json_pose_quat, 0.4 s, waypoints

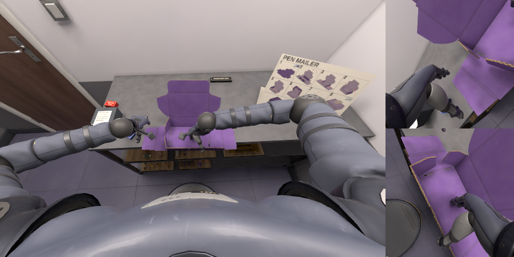R 375 -39 840, -36 -14 -92, 82 43 -38, 96, tips 16 -8 122, 21 104 125, 4 106 125, -13 107 122, -28 103 103. L 449 239 867, 0 24 -97, -96 28 7, 96, tips 15 12 123, 21 -104 125, 4 -106 125, -12 -107 122, -28 -104 102. Base. Head -3 60. Camera 112 -4 1461, 50 -3 -87, -5 -100 0
{"right": {"position": [0.375, -0.039, 0.840], "rotation": [0.118, -0.509, -0.838, 0.158], "gripper": 0.096, "thumb": [0.016, -0.008, 0.122], "index": [0.021, 0.104, 0.125], "middle": [0.004, 0.106, 0.125], "ring": [-0.013, 0.107, 0.122], "little": [-0.028, 0.103, 0.103]}, "left": {"position": [0.449, 0.239, 0.867], "rotation": [0.072, -0.594, 0.796, 0.096], "gripper": 0.096, "thumb": [0.015, 0.012, 0.123], "index": [0.021, -0.104, 0.125], "middle": [0.004, -0.106, 0.125], "ring": [-0.012, -0.107, 0.122], "little": [-0.028, -0.104, 0.102]}, "base": [0.000, 0.000, 0.000], "head": [-0.052, 1.053]}

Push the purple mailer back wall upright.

{"right": {"position": [0.375, -0.040, 0.831], "rotation": [0.132, -0.504, -0.836, 0.172], "thumb": [0.014, -0.007, 0.122], "index": [0.021, 0.106, 0.124], "middle": [0.007, 0.129, 0.118], "little": [-0.028, 0.104, 0.103]}, "left": {"position": [0.469, 0.240, 0.869], "rotation": [-0.039, -0.563, 0.825, 0.030], "thumb": [0.015, 0.010, 0.124], "index": [0.021, -0.102, 0.126], "middle": [0.004, -0.104, 0.125], "ring": [-0.012, -0.104, 0.122], "little": [-0.028, -0.102, 0.104]}, "head": [-0.053, 1.052]}
